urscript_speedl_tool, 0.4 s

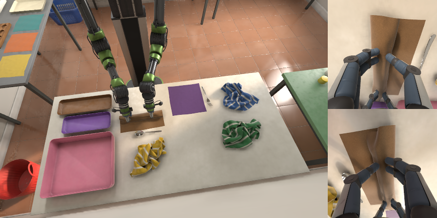R -262 1011 435, 0 100 0, -13 0 99, 13, tips 0 -16 146, 12 14 147, -12 14 147. L -103 1011 465, 1 100 -1, 13 -1 -99, 13, tips 0 16 146, 12 -14 146, -12 -15 146. Base. Camera 1057, -1 90 44, 100 1 0

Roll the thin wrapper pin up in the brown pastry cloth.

speedl(in_tool([0.001, -0.016, 0.000, 0.00, 0.00, 0.00]), a=5) # right
rq_move(231) # right
set_thumb([0.000, 0.000, 0.000]) # right
set_index([0.000, 0.000, 0.000]) # right
set_middle([0.000, 0.000, 0.000]) # right
speedl(in_tool([0.002, 0.014, -0.001, 0.00, 0.00, 0.00]), a=5) # left
rq_move(230) # left
set_thumb([0.000, 0.000, 0.000]) # left
set_index([0.000, 0.000, 0.000]) # left
set_middle([0.000, 0.000, 0.000]) # left
set_base([0.000, 0.000, 0.000])
